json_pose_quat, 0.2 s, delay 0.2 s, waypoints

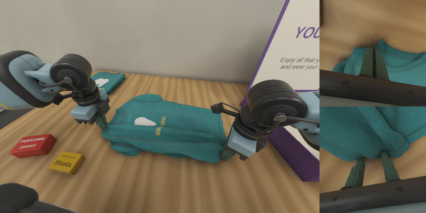R 443 -161 18, 0 1 -100, 90 -44 0, 33. L 444 278 39, 0 1 -100, 100 10 0, 3. Base. Head 12 42. Camera 241 18 360, 73 16 -67, 21 -98 0
{"right": {"position": [0.443, -0.161, 0.018], "rotation": [0.002, -0.848, -0.531, -0.002], "gripper": 0.033}, "left": {"position": [0.444, 0.278, 0.039], "rotation": [0.001, -0.671, -0.742, -0.003], "gripper": 0.003}, "base": [0.000, 0.000, 0.000], "head": [0.211, 0.733]}

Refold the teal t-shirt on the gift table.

{"right": {"position": [0.443, -0.161, 0.009], "rotation": [0.002, -0.848, -0.530, -0.001]}, "left": {"position": [0.443, 0.278, 0.039], "rotation": [0.003, -0.670, -0.742, 0.001], "gripper": 0.000}, "head": [0.208, 0.731]}
